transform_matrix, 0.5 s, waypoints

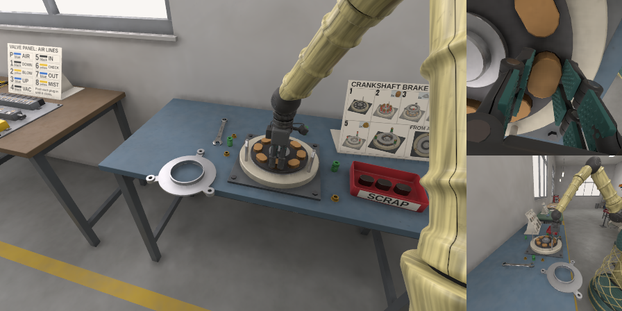R 700 -352 82, -1 0 -100, -85 53 0, 32. Base. Camera 133 -24 608, 75 -22 -62, -28 -96 0
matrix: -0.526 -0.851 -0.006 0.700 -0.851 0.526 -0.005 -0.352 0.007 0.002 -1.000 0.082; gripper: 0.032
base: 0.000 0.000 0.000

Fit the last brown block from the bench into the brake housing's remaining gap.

matrix: -0.526 -0.851 -0.004 0.700 -0.851 0.526 -0.005 -0.352 0.007 0.000 -1.000 0.071; gripper: 0.000
